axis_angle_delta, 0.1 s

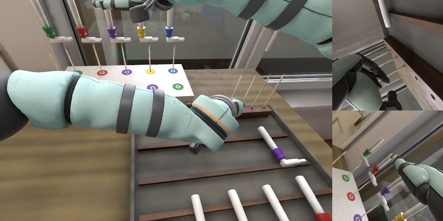R 675 17 242, 34 20 -92, 70 59 39, 25, tips 46 87 63, 22 121 81, 3 129 86. L 586 -219 89, 88 -5 -47, 5 100 0, 7, tips 14 -25 90, 15 -54 92, 6 -37 62. Base. Head -9 23. Camera 290 -15 375, 69 -14 -71, -14 -99 6

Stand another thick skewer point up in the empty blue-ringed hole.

right position: 0.0 0.0 0.0; gripper: 2.5; thumb: 0.1 0.0 0.0; index: 0.0 0.0 0.1; middle: 0.0 0.0 0.1
left position: -0.8 -3.1 -0.2; rotation: 0.01 0.01 -1.00 6.2; gripper: 0.8; thumb: 0.0 0.1 0.0; index: 0.0 0.0 0.0; middle: 0.0 0.0 0.0
base: 0.0 0.0 0.0
